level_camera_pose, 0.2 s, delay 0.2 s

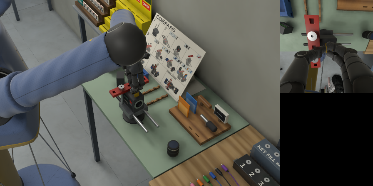R -37 1135 1202, 2 100 -4, 50 -5 -87, 0, tips 0 -11 176, 15 9 178, -15 10 178. Base. Camera 1342, -1 70 71, 100 1 0
R491784550502600496550495413000t500500500i500500500m500500500 B500500500

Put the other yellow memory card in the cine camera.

R491782550502600496550495413000t500507497i500493497m500494497
